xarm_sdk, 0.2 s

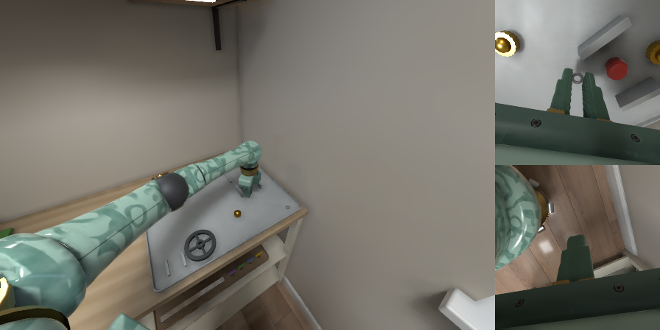R 151 -290 466, 19 -5 -98, 66 -73 17, 0. L 600 191 883, 0 0 -100, 100 2 0, 14. Base. Head 20 38. Camera 138 29 1414, 74 27 -61, 34 -94 0
right.set_servo_cartesian([150.8, -289.6, 465.8, 170.4, -6.4, 43.1])
right.set_gripper_position(0)
left.set_servo_cartesian([600.0, 191.1, 883.0, -179.9, 0.0, 90.9])
left.set_gripper_position(112)
base.move(0.0, 0.0, 0.0)
head.move(20.0, 37.9)

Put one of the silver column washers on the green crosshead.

left.set_servo_cartesian([592.9, 207.3, 903.0, -180.0, 0.0, 90.9])
left.set_gripper_position(75)
base.move(0.1, -0.1, 0.0)
